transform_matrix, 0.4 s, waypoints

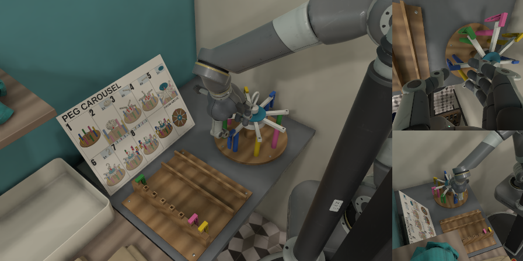R 314 379 158, 28 -15 -95, 85 -42 32, 41, tips 0 -32 176, 30 31 178, 0 33 179, -30 31 178. Base. Camera -388 292 847, 68 20 -71, 24 -97 -4
matrix: 0.446 0.850 0.281 0.314 0.895 -0.420 -0.149 0.379 -0.009 0.317 -0.948 0.158; gripper: 0.041; thumb: 0.000 -0.032 0.176; index: 0.030 0.031 0.178; middle: 0.000 0.033 0.179; ring: -0.030 0.031 0.178
base: 0.000 0.000 0.000

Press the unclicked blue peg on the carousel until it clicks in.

matrix: 0.446 0.857 0.257 0.317 0.895 -0.424 -0.138 0.377 -0.009 0.292 -0.956 0.158; gripper: 0.021; thumb: 0.000 -0.020 0.176; index: 0.030 0.019 0.178; middle: 0.000 0.020 0.178; ring: -0.030 0.019 0.178
